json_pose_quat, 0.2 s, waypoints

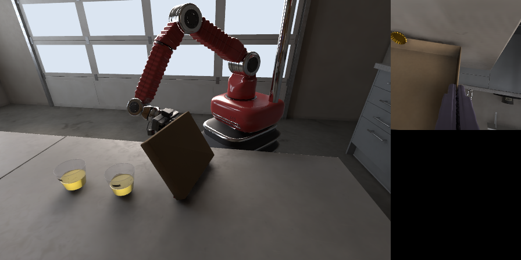R 472 193 817, -48 84 -26, -87 -49 -1, 2. Camera 865 745 1180, -51 -73 -45, -81 58 -1
{"arm": {"position": [0.472, 0.193, 0.817], "rotation": [0.308, -0.687, 0.398, 0.524], "gripper": 0.002}}

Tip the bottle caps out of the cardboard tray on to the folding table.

{"arm": {"position": [0.475, 0.187, 0.812], "rotation": [0.330, -0.661, 0.381, 0.557], "gripper": 0.000}}
